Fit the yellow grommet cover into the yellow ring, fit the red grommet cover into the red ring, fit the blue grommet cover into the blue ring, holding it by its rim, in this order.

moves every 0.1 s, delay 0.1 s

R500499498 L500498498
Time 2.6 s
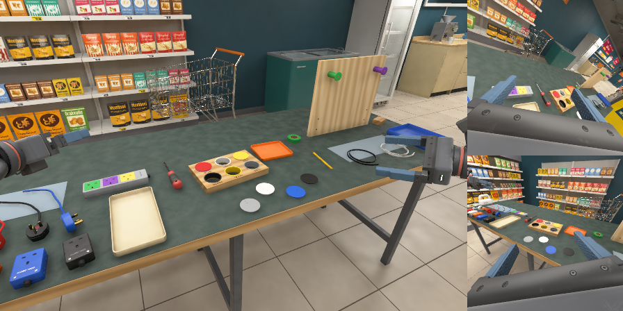C529 R589577386420520557552473581110e655638253 L400567388520520596594467488110e335636254

hold
R501498499 L501498499
R501498499 L502498501
L502498502
L502498503500501500500
L503498505499501500500e493489508
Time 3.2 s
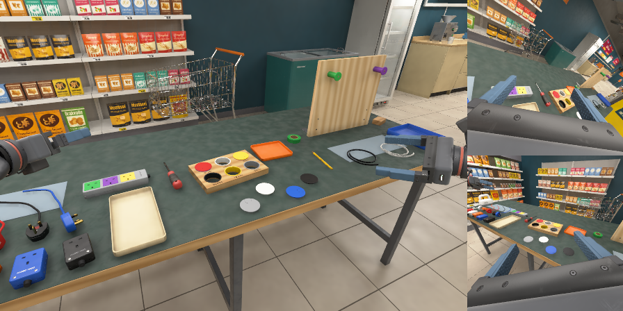C529 R589577386420520557552473581110e655638254 L400567389520520596594467487110e334635256

L503497507e490485510
L504497508499501501500e490485511
L505498508499501501500e491486512
L506498510499501500500e491484514
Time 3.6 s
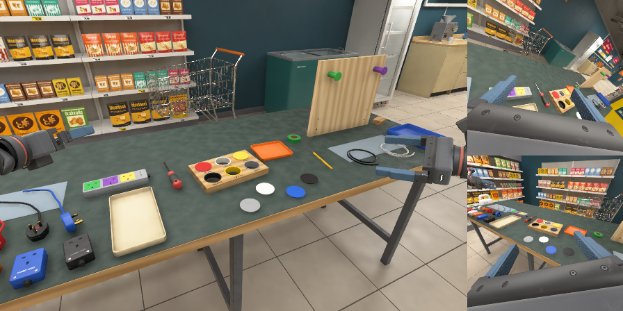C529 R589577386420520557552473581110e655638254 L402567393521521595594467486110e331629259

L506498511498501500500e490482515
L507497513498502501500e490479518
L508498514498502501500e490478518
L509499515e490476519
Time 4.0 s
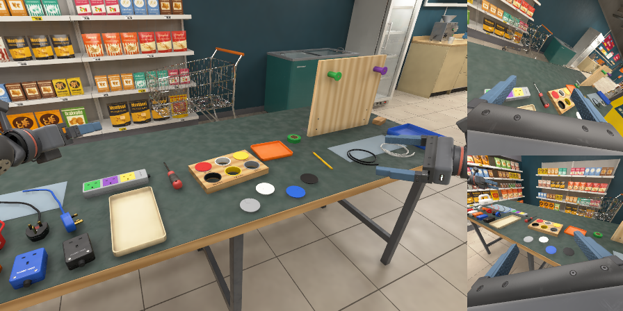C529 R589577386420520557552473581110e655638253 L404567399523524594593468485110e327622265

L509499516498501501500e489475520
L510499517497502501500e490473523
L512499518497502501500e490471524
L513499519498501501500e491469525
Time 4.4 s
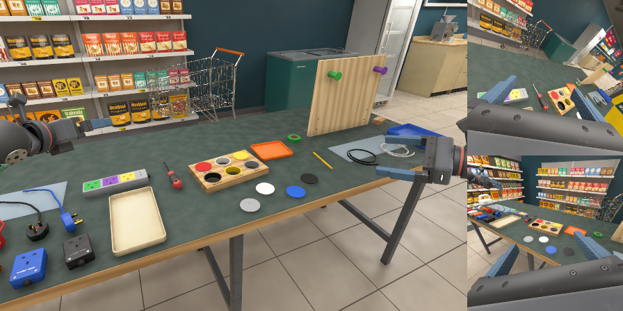C529 R589577386420520557552473581110e656638253 L408567406525528593593468484110e323611273

L514500519498501501500e492468525
L514501520497502501500e493467526
L515502521497502501500e494467527
L516502522497502502500e496464530
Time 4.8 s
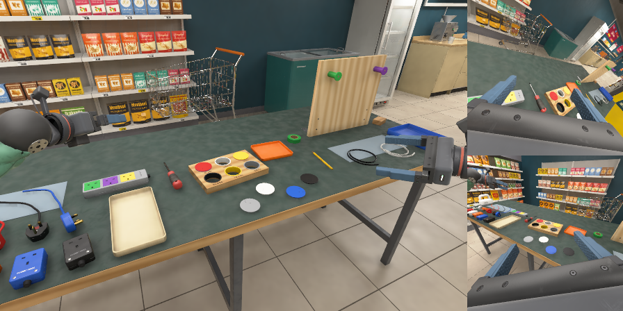C529 R589577385420520557552473581110e656638253 L414568415527532591594469484110e320599282

L517502521497501502500e497464530
L518504522496501502500e499460533
L519505522496501502500e501462533
L521505523497502502500e504459535
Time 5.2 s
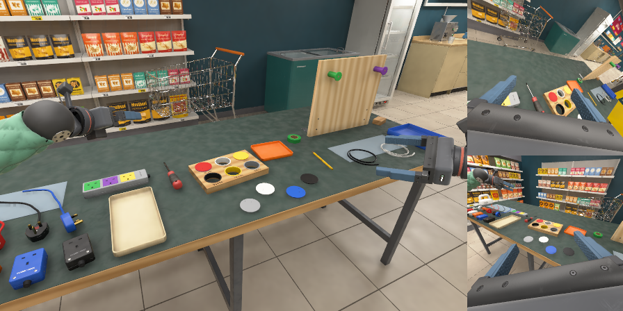C529 R589577385420520557552473581110e656638253 L421571425527537589594470484110e320584294

L521505522497501502500
L522507522497501502500
L522507522497501503500
L523509522497501503500
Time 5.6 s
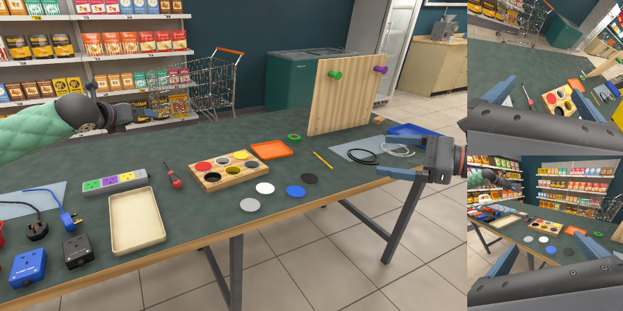C529 R589576385420520557552473581110e656637253 L431574437528543586595473483110e322570307

L524509522497501503500
L523510521497501503500
L524510521497501503500
L525511520497501503500
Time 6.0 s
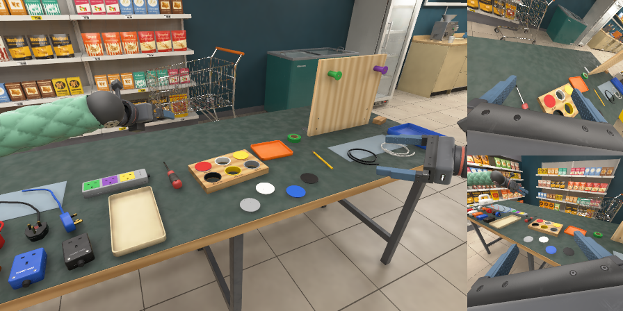C530 R589576385420520557552473581110e656637253 L440579445527547584596476483110e328554320

L526511520497501503500
L525512518498501504500
L525512517498501504500
L526512517498501503500
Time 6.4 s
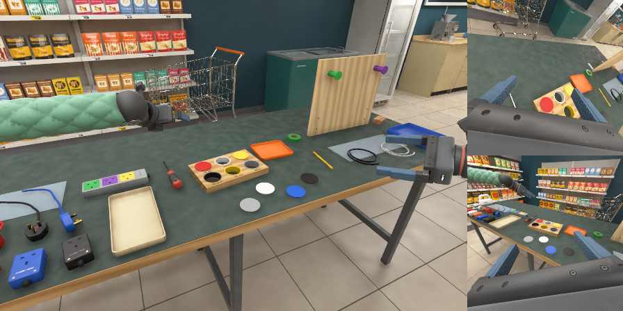C530 R589576385420520557552473581110e655637252 L452586455526552581596481482110e338540333

L526512516498501503500
L525512516498501503500
L526513515499501504500
L526513514499501504500e539474532
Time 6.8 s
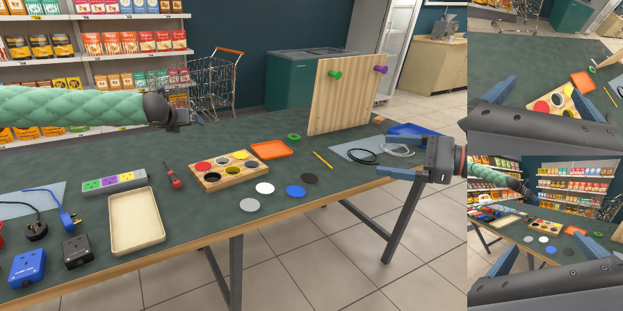C530 R589576385420520557552473581110e655637252 L462592463524555580597484481110e350530345

L526512513499501503500e540474530
L526511513499501503500e541477529
L524512511499501503500e541482527
L524511511500501503500e540483525
